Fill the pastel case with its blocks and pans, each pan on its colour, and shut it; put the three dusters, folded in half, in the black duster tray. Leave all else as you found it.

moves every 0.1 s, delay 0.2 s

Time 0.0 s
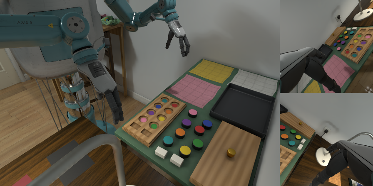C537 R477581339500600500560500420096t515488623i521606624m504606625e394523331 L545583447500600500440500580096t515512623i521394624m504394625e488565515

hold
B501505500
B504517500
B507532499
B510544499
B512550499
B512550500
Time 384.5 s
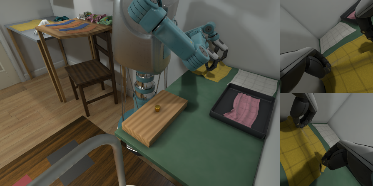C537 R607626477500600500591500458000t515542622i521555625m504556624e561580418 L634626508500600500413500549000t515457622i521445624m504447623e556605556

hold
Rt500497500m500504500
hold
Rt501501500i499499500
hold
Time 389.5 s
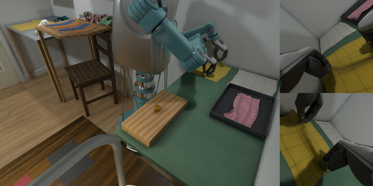C537 R607634479500600500591500458000t516535625i522548625m505550625e559583420 L634626508500600499413500549000t515457622i521445624m504447623e556605555

hold
hold
Ri494489495
R499499500
R499498500i495487494m500493496 L500499500
R500497500 L500498500
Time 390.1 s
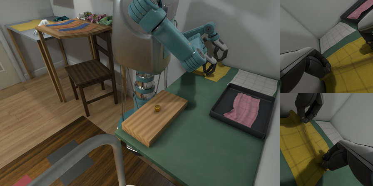C537 R607634479500600500591500458000t513536625i520549625m505550625e559583420 L634626508500600499413500549000t515457622i521445624m504447623e556605555

R500495499 L500497500
R499492499 L500496500
R499489499i494490496 L500495500
R499487499 L500494500
R499484498i496488495e505493496 L500493500500500499500
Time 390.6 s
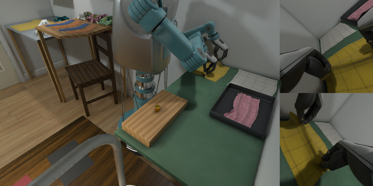C537 R606630479500600500591500458000t513536625i524547625m505550625e560582420 L634624508500600499413500549000t515457622i521445624m504447623e557605555

R500482497i501485494e506492496 L500490499
R501480496499500499500e506492496 L501487497499500499500
R502480495498500498500 L502485496498501498500
R502479494498500497500 L502484495498501497500
R503479493498500497500 L502483494498501497500
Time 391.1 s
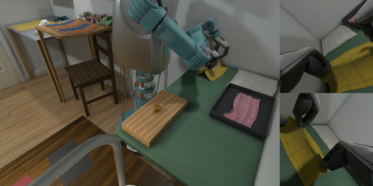C537 R607620477502600499591498458000t512536625i517549625m504550625e563578418 L634618507502600498413503549000t515457622i521445624m504447623e559605555

R503480493498500498500 L502483494498500498500
R503481491497500498500 L503484492498500498500
R503483489497500497500e507488491 L503485490498501498500
R503485486498500497500e509483487 L503487487498501497500
R504488483498500498500e507484484 L504489484498500497500
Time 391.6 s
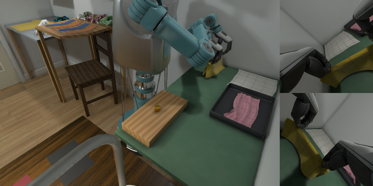C537 R609610472507600495590492458000t512536625i517549625m504550625e565574415 L635610503507600494414509550000t515457622i521445624m504447623e563604552

R504490482498500498500e504489485 L504490483498500498500
R503492484498500498500 L504491484498500498500
R503493485498500498500 L503492486498500498500e509498498
R502493487498500498500 L502493488499500498500e509496504
R502494490 L502495490499500498500e508497502
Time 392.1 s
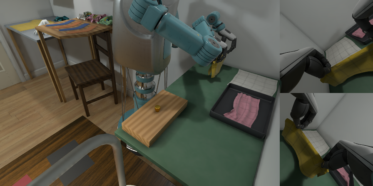C537 R611605464511599491590486458000t512536625i517549625m504550625e567568407 L637604494511599490414514549000t515457622i521445624m504447623e567604547

R502496492499500499500 L502496492
R502497494 L502497495499500499500
R501498496 L501498497
R500499498 L500499498
hold
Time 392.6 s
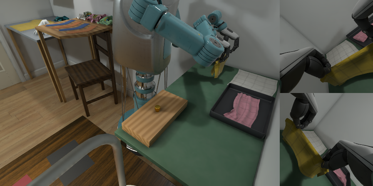C537 R612602460513599490590484459000t512536625i517549625m504550625e567567404 L638602490513598489415517549000t515457622i521445624m504447623e570603547

hold
hold
hold
hold
hold
